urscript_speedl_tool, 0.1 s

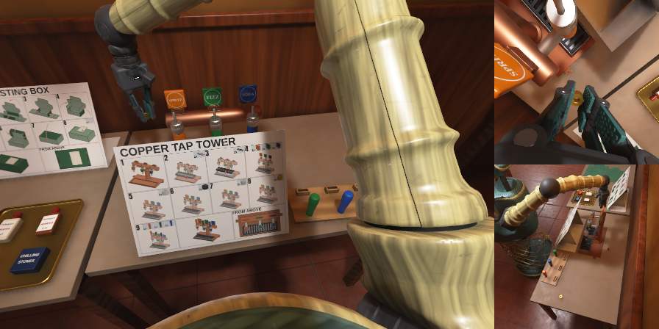R -315 362 609, -2 100 1, -76 -1 -65, 16. Base. Camera 1321, 0 69 72, 100 0 0

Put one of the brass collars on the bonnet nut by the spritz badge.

speedl(in_tool([0.157, -0.072, -0.150, 0.01, 0.05, 0.00]), a=5)
rq_move(255)
set_base([0.000, 0.000, 0.00])
